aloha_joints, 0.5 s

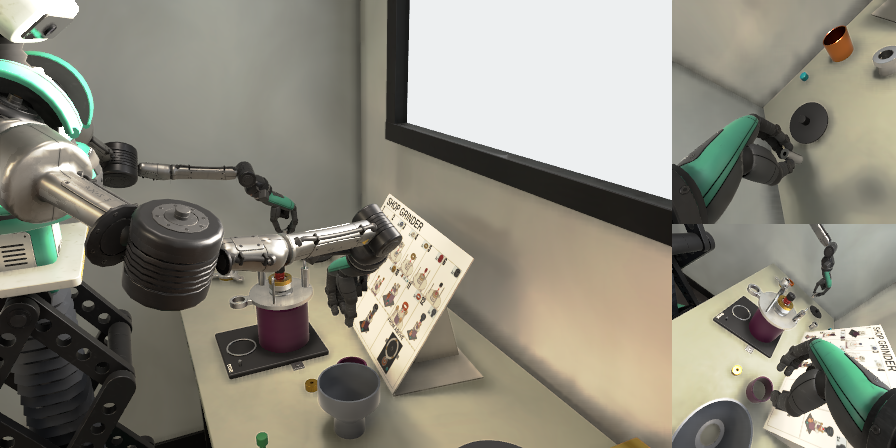R joints 59 51 -70 79 107 -67 -74, 483 -209 172, 0 0 -100, 1 100 0, 30, tips 15 24 124, 24 69 125, 6 69 125, -10 40 66, -22 39 59. L joints 26 45 -26 69 36 -46 9, 561 448 89, 0 14 -99, -100 -6 -1, 8, tips 15 -36 124, 24 -61 125, 6 -57 125, -10 -41 57, -22 -41 52. Torso joints 369. Base. Camera 172 -972 651, 34 87 -35, 93 -37 -2
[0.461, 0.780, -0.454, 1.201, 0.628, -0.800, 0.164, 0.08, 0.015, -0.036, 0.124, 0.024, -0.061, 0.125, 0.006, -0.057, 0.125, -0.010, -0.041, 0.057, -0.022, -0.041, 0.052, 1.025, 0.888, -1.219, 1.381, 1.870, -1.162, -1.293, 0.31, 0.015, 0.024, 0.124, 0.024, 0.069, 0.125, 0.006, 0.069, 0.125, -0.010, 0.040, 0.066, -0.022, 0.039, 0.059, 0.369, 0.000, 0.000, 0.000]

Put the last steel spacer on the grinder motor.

[0.333, 0.886, -0.478, 1.633, 0.725, -0.905, 0.101, 0.00, 0.016, -0.047, 0.120, 0.023, -0.055, 0.123, 0.006, -0.052, 0.122, -0.011, -0.041, 0.057, -0.022, -0.042, 0.051, 1.025, 0.888, -1.220, 1.381, 1.870, -1.161, -1.294, 0.31, 0.015, 0.024, 0.124, 0.024, 0.069, 0.125, 0.006, 0.069, 0.125, -0.010, 0.040, 0.066, -0.022, 0.039, 0.059, 0.370, 0.000, 0.000, 0.000]
